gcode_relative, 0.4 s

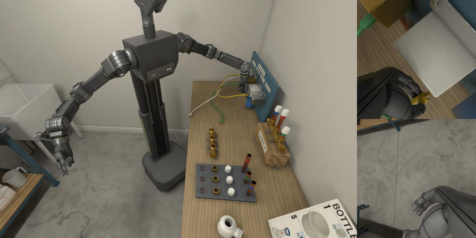R 303 -653 1116, 94 -10 -32, -33 -34 -88, 33, tips 13 16 104, 20 62 105, 6 62 105, -8 34 56, -18 33 50. L 393 551 1002, 61 -49 -63, 46 -43 78, 12, tips 11 -29 103, 18 -53 105, 6 -54 105, -9 -36 47, -19 -35 43. Base. Camera 922 -495 1723, -60 45 -66, 63 77 -5

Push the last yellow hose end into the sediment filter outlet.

T1 G91 G1 X-0.3 Y-0.3 Z-0.1 A0.0 B0.0 C0.0 S33.3
T2 G91 G1 X4.0 Y2.9 Z-1.0 A0.0 B0.0 C0.0 S0.0
T2 M100 (thumb) 1.3 -0.6 -0.8
T2 M100 (middle) 0.7 1.1 -1.2
